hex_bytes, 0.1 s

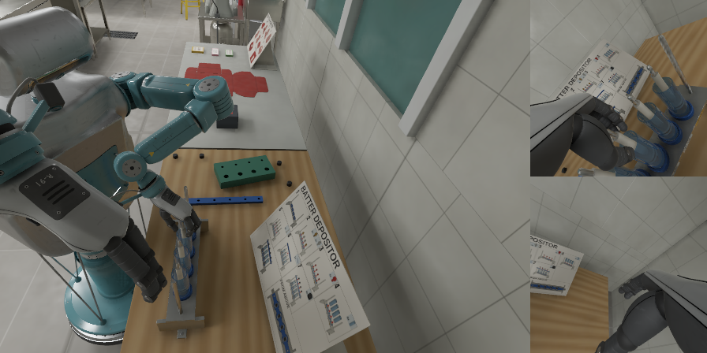R -141 314 168, 0 100 0, 91 0 -41, 96, tips 15 -12 123, 21 106 124, 4 106 125. L -156 665 464, 7 100 1, -97 6 24, 25, tips 15 -27 124, 24 -67 125, 6 -67 125. Base. Camera 856, 8 69 72, 99 -11 0

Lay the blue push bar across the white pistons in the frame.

8008008008008008000008008008008008008008008008007FB7F5754800800800BD6800800800800800800800800800800800800
